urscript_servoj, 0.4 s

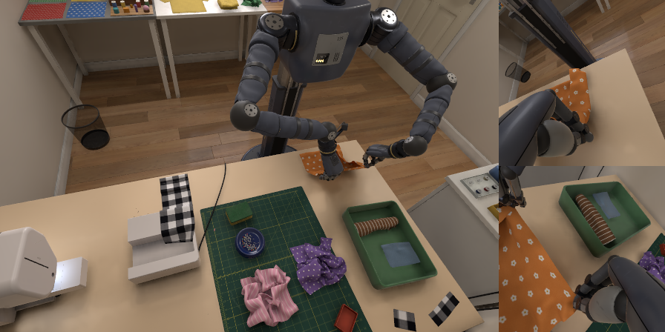R joints 70 33 -104 112 40 -60 74, 430 -39 854, -21 0 -98, 90 38 -19, 0, tips 15 46 124, 21 53 126, 4 50 125, -12 47 122, -28 49 110. L joints 65 39 -89 89 98 -86 -114, 435 184 854, 13 4 -99, 94 31 13, 0, tips 11 -49 123, 21 -43 123, 3 -57 128, -13 -47 121, -28 -49 110. Torso joints 759. Base. Camera 874 -573 1677, -54 23 -81, 28 96 8
servoj([1.2259, 0.5704, -1.8216, 1.9543, 0.7026, -1.0452, 1.2862]) # right
rq_move(255) # right
set_thumb([0.015, 0.046, 0.124]) # right
set_index([0.021, 0.053, 0.126]) # right
set_middle([0.004, 0.050, 0.125]) # right
set_ring([-0.012, 0.047, 0.122]) # right
set_little([-0.028, 0.049, 0.110]) # right
servoj([1.1343, 0.6824, -1.5460, 1.5480, 1.7112, -1.5087, -1.9912]) # left
rq_move(255) # left
set_thumb([0.011, -0.049, 0.123]) # left
set_index([0.021, -0.043, 0.123]) # left
set_middle([0.003, -0.057, 0.128]) # left
set_ring([-0.013, -0.047, 0.121]) # left
set_little([-0.028, -0.049, 0.110]) # left
set_torso([0.759])
set_base([0.000, 0.000, 0.0000])

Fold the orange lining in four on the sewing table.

servoj([1.2222, 0.5688, -1.8197, 1.9465, 0.7003, -1.0448, 1.2895]) # right
set_thumb([0.018, 0.073, 0.110]) # right
set_index([0.019, 0.034, 0.118]) # right
set_middle([0.005, 0.042, 0.121]) # right
servoj([1.1332, 0.6795, -1.5463, 1.5415, 1.7080, -1.5082, -1.9949]) # left
set_thumb([0.018, -0.072, 0.111]) # left
set_index([0.019, -0.033, 0.117]) # left
set_middle([0.005, -0.042, 0.121]) # left
set_ring([-0.013, -0.048, 0.121]) # left
set_base([0.000, 0.000, 0.0006])
